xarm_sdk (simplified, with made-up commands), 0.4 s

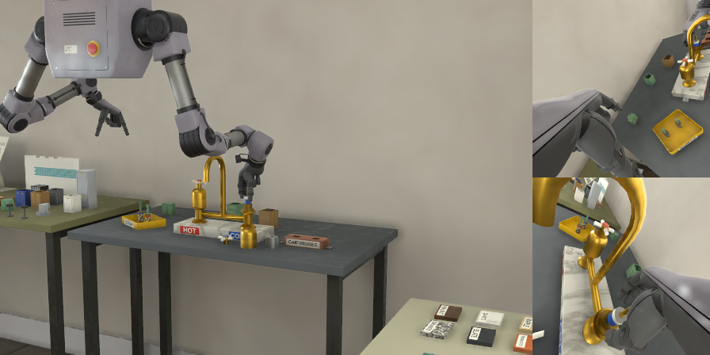R 433 -283 151, 0 0 -100, 67 75 0, 51, tips 15 13 124, 23 79 125, 5 79 125, -11 41 63, -27 37 57. L 414 304 358, 0 0 -100, -85 53 0, 71, tips 15 12 123, 26 -105 125, 5 -44 74, -11 -40 66, -27 -38 59. Base. Camera -1669 -1419 561, 88 45 -14, 45 -89 0
right.set_servo_cartesian([432.9, -283.4, 150.8, -179.9, 0.2, 138.2])
right.set_gripper_position(449)
right.move_thumb(15.3, 13.3, 124.0)
right.move_index(23.4, 78.7, 125.2)
right.move_middle(5.0, 79.2, 125.0)
right.move_ring(-11.4, 40.6, 63.2)
right.move_little(-27.0, 37.3, 57.3)
left.set_servo_cartesian([414.2, 304.2, 358.3, -179.9, -0.1, -122.1])
left.set_gripper_position(632)
left.move_thumb(14.9, 12.1, 123.0)
left.move_index(25.9, -104.9, 124.6)
left.move_middle(5.0, -43.7, 74.0)
left.move_ring(-11.3, -40.0, 65.8)
left.move_little(-27.1, -37.8, 59.2)
base.move(0.0, 0.0, 0.0)

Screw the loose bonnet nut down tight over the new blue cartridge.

right.set_servo_cartesian([432.9, -283.4, 156.8, -179.9, 0.2, 138.2])
right.set_gripper_position(477)
right.move_thumb(15.3, 12.4, 124.0)
right.move_index(23.5, 80.7, 125.2)
right.move_middle(5.0, 81.2, 124.9)
right.move_ring(-11.3, 40.3, 66.2)
right.move_little(-27.4, 37.2, 58.6)
left.move_thumb(15.0, 12.7, 123.4)
left.move_index(26.1, -104.9, 124.9)
left.move_middle(5.0, -43.3, 73.9)
left.move_ring(-11.4, -40.0, 65.9)
left.move_little(-27.4, -37.7, 59.3)
base.move(0.1, 0.1, 0.0)
